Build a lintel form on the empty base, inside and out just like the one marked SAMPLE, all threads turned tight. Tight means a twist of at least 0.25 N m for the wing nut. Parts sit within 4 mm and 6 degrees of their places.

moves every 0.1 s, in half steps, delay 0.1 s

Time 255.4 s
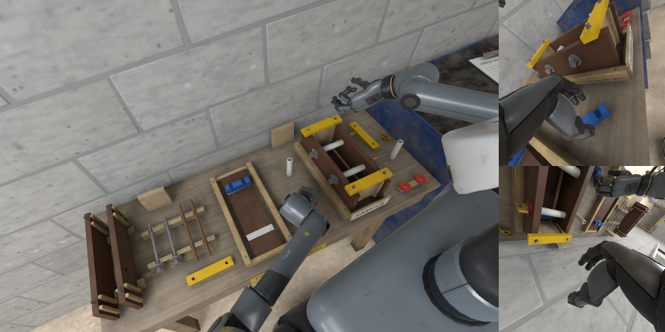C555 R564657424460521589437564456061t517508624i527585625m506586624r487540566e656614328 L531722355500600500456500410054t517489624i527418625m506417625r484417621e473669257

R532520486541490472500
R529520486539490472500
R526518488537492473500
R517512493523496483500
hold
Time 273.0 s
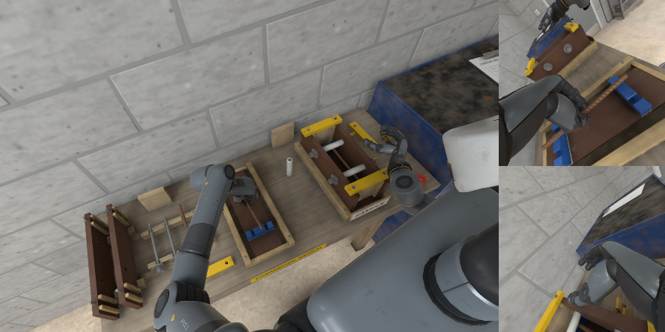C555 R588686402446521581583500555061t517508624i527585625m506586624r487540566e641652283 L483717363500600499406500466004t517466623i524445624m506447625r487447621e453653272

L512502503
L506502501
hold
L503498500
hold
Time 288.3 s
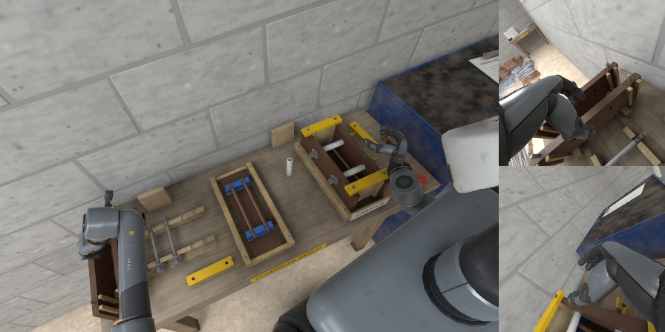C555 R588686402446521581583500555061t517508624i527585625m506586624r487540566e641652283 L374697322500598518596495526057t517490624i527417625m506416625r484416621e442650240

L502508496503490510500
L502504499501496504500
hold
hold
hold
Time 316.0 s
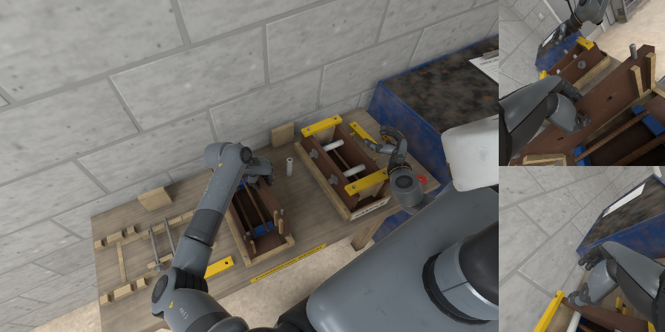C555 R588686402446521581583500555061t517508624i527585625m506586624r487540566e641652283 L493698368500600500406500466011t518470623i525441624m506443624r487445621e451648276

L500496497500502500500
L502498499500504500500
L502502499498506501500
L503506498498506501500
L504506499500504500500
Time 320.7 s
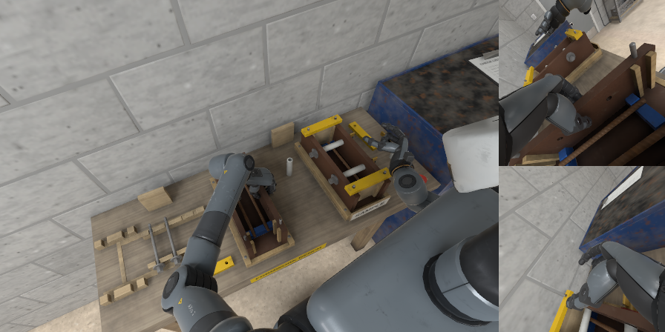C555 R587682402438504579578517560043t517504624i527584625m506544575r487540566e645649284 L493713367499600499404499471017t517473623i525438624m506440625r486442621e455651278

R497484502503488548500t500511500i499489500 L500486497t500511500i501487500m500485500r499488500
R494484502501488549500t500509500i500495500 L500476500t500514500i502483500m500484500r499485500
R492484503498486548500t500508500i500497500 L500466503500498500500t500512500i501486500m500485500r499484500
R491482504497486550500t500499500i500496499 L495456504498492501500r499487500
R490482503496486548500t500506499i499490498m500500497r500501498 L491448502497484502500
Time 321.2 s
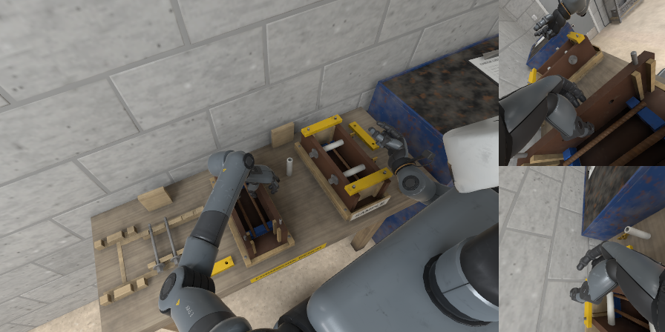C555 R585676402434474571554548569022t517519624i526572625m506544575r487540566e651642292 L493706367499600499405499469052t517488623i527419625m506420625r485421621e453649277

R490482503493486548500t500502500i500501500m500500499r500501500 L480446503499474506500
R490482503493486548500t501507499i500497499 L466452505500464507500i500499500
R487480502490486547500t500501500i500505501m500500502r500500501 L450460507500456507500
R485480503488486548500 L433468507500452507500
R484480505487486547500 L420476506500450510500
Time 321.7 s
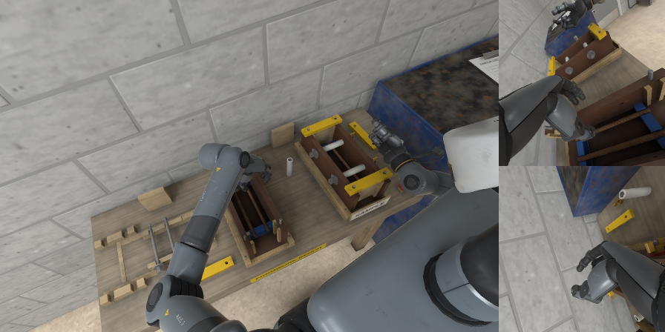C555 R582670403443450565517570569017t517523623i525568624m506544575r487541566e655636301 L483693369494600497420494441057t517491623i527417625m506417625r484416621e447648270

R484482505486486545500t500499500 L410482506501450512500
R482482506484486546500 L405484505503454510500
R482482506483486545500 L400488502503454510500
R481482504482486543500 L398492496503456510500
R481482504480486544500 L396492494503458510500
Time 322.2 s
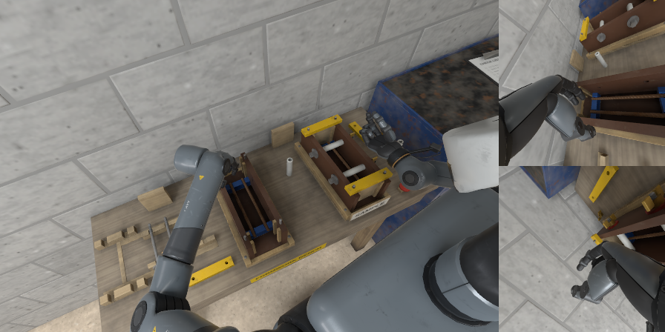C555 R578664405461437567471578556019t517522623i526571625m506544575r487541566e657630309 L454689370486599494459489409057t517491623i527417625m506417625r484416621e443647263

R479482505478486544500 L396492490503460510500
R478482507476484542500 L398494486502460509500
R478484507475486541500 L397494481503462510500
R478484507472488540500 L396494477504464509500
R478484507472488540500 L400494472507464510500
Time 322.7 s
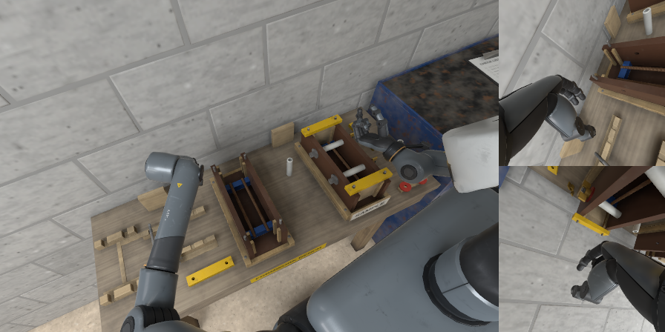C555 R573660407476440576438570535019t517522623i526571625m506544575r487541566e657624317 L428687366481598490493489401057t517491623i527417625m506417625r484416621e439645258

R475484506472488540500 L402494468507464510500
R475486506471488539500 L411496466507468510500
R474488509468490538500 L427498469508470507500
R473490510467492536500 L449500475506476505500
R473490510466492535500 L468500484504484505500
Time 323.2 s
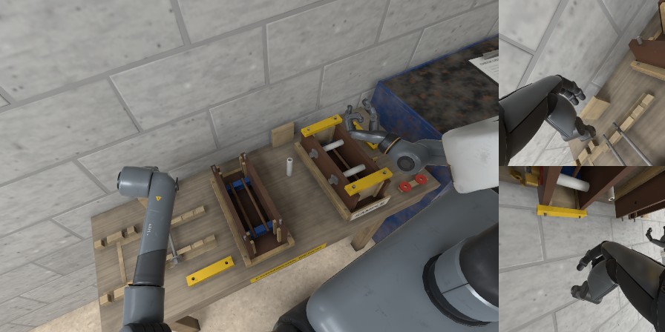C555 R565657409488460591411545508019t517522623i526571625m506544575r487541566e657621322 L403686357477597491527497404057t517491623i527417625m506417625r484416621e438645251

R474490512466492535500 L486502491502492503500
R472492513464494536500 L495500496
R469494513463496534500 L497500500
R469496513462498533500
R469498513462500533500
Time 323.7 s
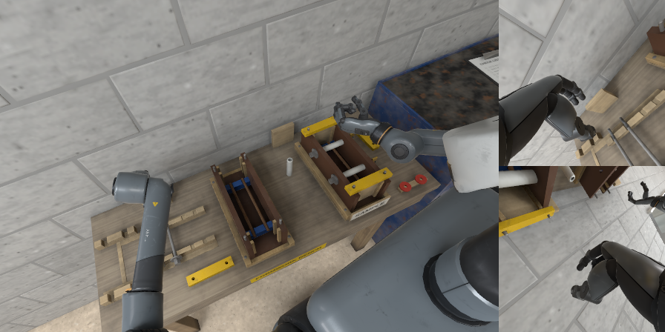C555 R558656413492486599401516494019t517522623i526571625m506544575r487541566e655621327 L400686356476597491530498405057t517491623i527417625m506417625r484416621e438646250

R468500514462500533500
R469502515461502531500 L502500499500498500500
R469504515461504528500
R467506516461506528500e479528518 L500500500500500500500
R467508519463508530500e479518525
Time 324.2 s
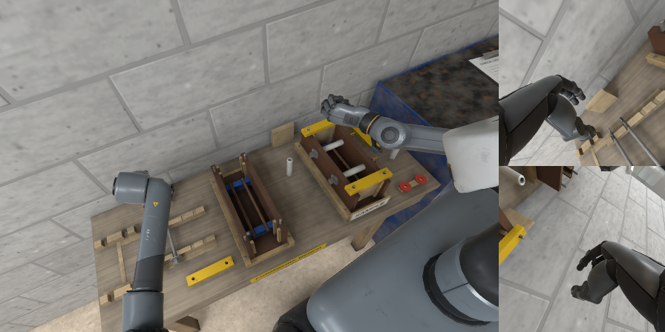C555 R550658417493521597401483497019t517522623i526571625m506544575r487541566e650629330 L401686356476597491531498405057t517491623i527417625m506417625r484416621e439646251

R467510519463512530500
R467512519461514528500
R467516519461516528500
R467518519461518528500
R468520521463520527500
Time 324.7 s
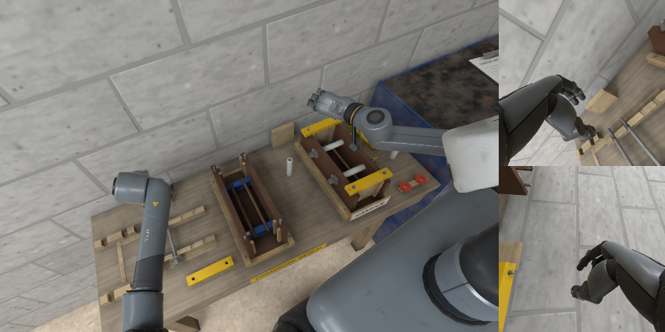C555 R539664423494557582412457523019t517522623i526571625m506544575r487541566e642633339 L400686356476597491531498405057t517491623i527417625m506417625r484416621e439646251

R468520521465520526500
R476516515474516519500
R489508505489508508500
hold
hold
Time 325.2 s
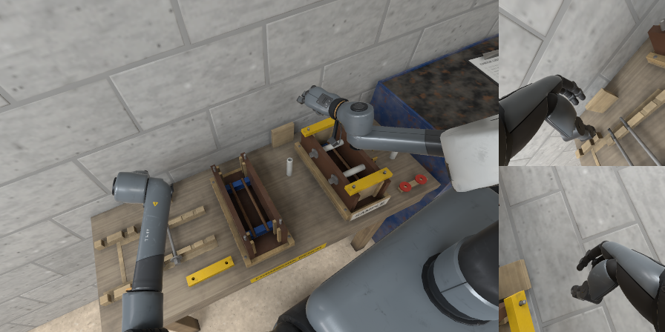C555 R534668426494571571422452541019t517522623i526571625m506544575r487541566e636637343 L400686356476597491531498405057t517491623i527417625m506417625r484416621e439646250

hold
hold
R485512511485510511500
R473526520471522521500e461522521
R468532524466528525500
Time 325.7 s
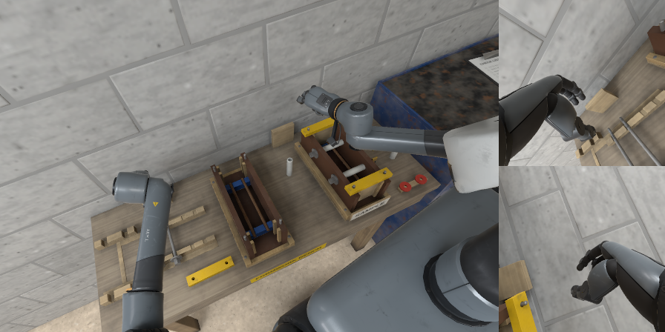C555 R532670427493575566428451549019t517522623i526571625m506544575r487541566e632639345 L401686356476597491531499405057t517491623i527417625m506417625r484416621e439646251

R469534523466530525500
R470536520469532523500
R471538521472534523500
R471544521474534522500
R471548521475534521500
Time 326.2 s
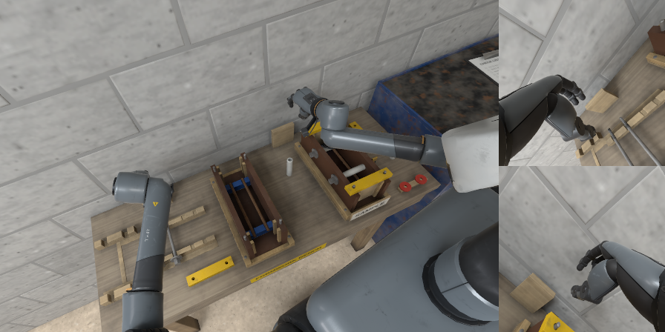C555 R524681433490590543458457580019t517522623i526571625m506544575r487541566e615650348 L400686356476597491531498405057t517491623i527417625m506417625r484416621e438646250

R471560521480530517500
R474570522485524513500e439522498
R479570518490516507500
R483562515495508504500
R489546508
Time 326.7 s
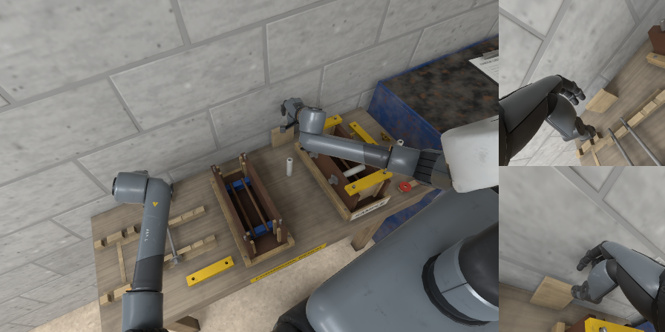C555 R516699438487594531483467593019t517522623i526571625m506544575r487541566e599656347 L400686356476597491531498405057t517491623i527417625m506417625r484416621e439646250

R496528505
R500516503
hold
R500502500
R500500500
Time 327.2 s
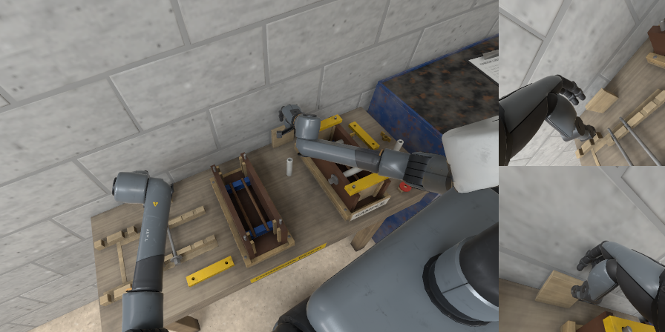C555 R515704439486594531483467593019t517522623i526571625m506544575r487541566e597657347 L400686356476597491531498405057t517491623i527417625m506417625r484416621e439646251

hold
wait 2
R500502500
R500506500
R500510500
R498514501501500502500
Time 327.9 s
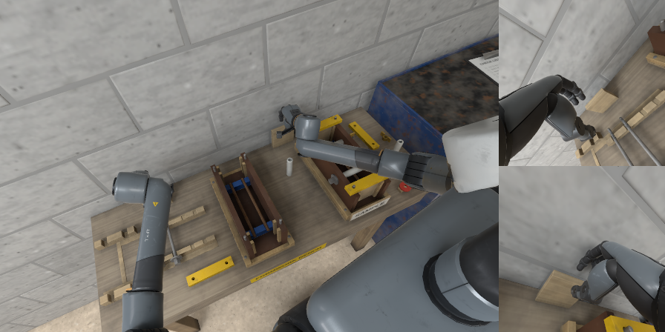C555 R515705439487594531483467593019t517522623i526571625m506544575r487541566e596657346 L400686356476597491531498405057t517491623i527417625m506417625r484416621e439646251

R498518501
R498520501
R500522503
R500522503
R498522501
